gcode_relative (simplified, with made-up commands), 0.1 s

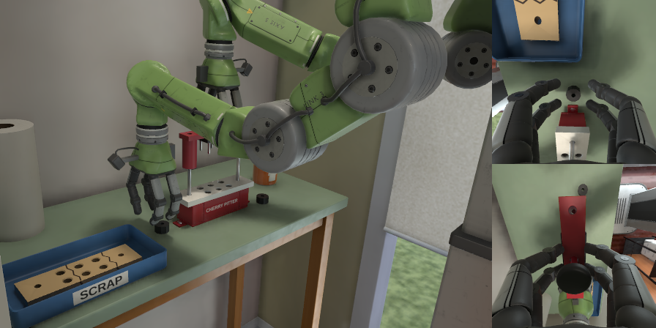R 463 60 1010, 0 0 -100, -100 1 0, 26, tips 18 -21 145, 18 21 145, -18 21 145, -18 -21 145. L 465 222 861, 0 0 -100, 100 -1 0, 41, tips 18 28 146, 18 -28 146, -18 -28 146, -18 28 146. Base. Camera -201 660 1246, 65 -68 -33, -71 -70 6

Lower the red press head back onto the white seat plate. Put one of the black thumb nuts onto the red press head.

T1 G91 G1 X-0.1 Y0.0 Z-2.9 A0.0 B0.0 C0.0 S11.1
T2 G91 G1 X0.0 Y0.0 Z0.0 A0.0 B0.0 C0.0 S41.1
